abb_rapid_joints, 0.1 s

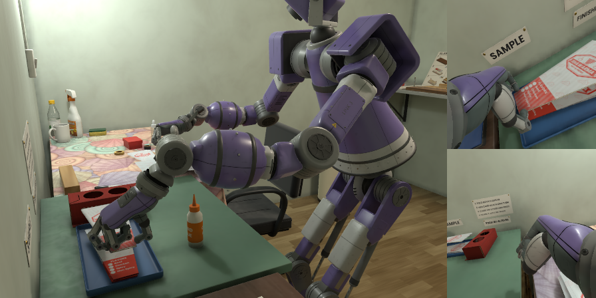R joints 21 44 2 101 82 -33 9, 530 -276 111, 34 69 -64, 94 -20 29, 0, tips 21 44 80, 17 47 124, 6 43 74, -10 40 67. L joints 71 26 -22 59 32 -62 16, 683 294 65, 1 -12 -99, -99 -15 1, 30, tips 16 -17 108, 16 -77 108, 6 -45 64, -10 -42 58. Torso joints 446. Base. Camera 675 989 458, -27 -92 -27, -96 29 -1
T_ROB_R: MoveAbsJ [21.5,43.9,2.0,100.7,82.3,-33.5,8.5], vmax, fine, tool0;
T_ROB_R: g_MoveTo 0.0;
T_ROB_R: Set_thumb [21.1,43.8,80.3];
T_ROB_R: Set_index [17.3,47.4,124.4];
T_ROB_R: Set_middle [5.9,43.5,74.3];
T_ROB_R: Set_ring [-10.0,40.0,66.5];
T_ROB_L: MoveAbsJ [71.0,26.0,-22.4,59.2,31.9,-62.3,15.6], vmax, fine, tool0;
T_ROB_L: g_MoveTo 29.5;
T_ROB_L: Set_thumb [15.7,-16.5,107.6];
T_ROB_L: Set_index [15.9,-77.4,108.1];
T_ROB_L: Set_middle [6.2,-44.7,64.1];
T_ROB_L: Set_ring [-10.2,-42.2,57.7];
Set_torso [445.5];
Set_base [0.0,0.0,0.0];

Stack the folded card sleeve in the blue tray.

T_ROB_R: Set_thumb [21.1,43.9,80.1];
T_ROB_R: Set_index [17.1,47.4,124.7];
T_ROB_R: Set_middle [6.0,43.5,74.6];
T_ROB_R: Set_ring [-9.8,39.7,66.1];
T_ROB_L: MoveAbsJ [70.6,24.9,-22.5,54.7,31.6,-57.8,14.0], vmax, fine, tool0;
T_ROB_L: g_MoveTo 14.6;
T_ROB_L: Set_thumb [15.9,-19.7,107.5];
T_ROB_L: Set_index [16.8,-74.3,108.1];
T_ROB_L: Set_ring [-10.1,-41.4,58.4];
Set_base [-0.1,0.0,0.0];
